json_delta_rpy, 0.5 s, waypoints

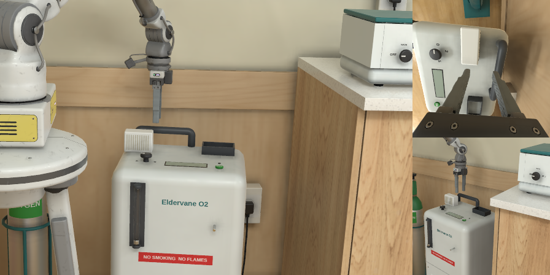R 346 477 757, 0 -1 -100, 15 99 -1, 46. Camera 234 -1443 1219, 13 96 -26, 99 -12 4

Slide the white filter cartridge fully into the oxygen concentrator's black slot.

{"arm": {"position": {"x": -39.9, "y": -17.7, "z": 3.7}, "rotation": {"roll": 0.3, "pitch": -0.4, "yaw": 0.7}, "grip": 0.69}}
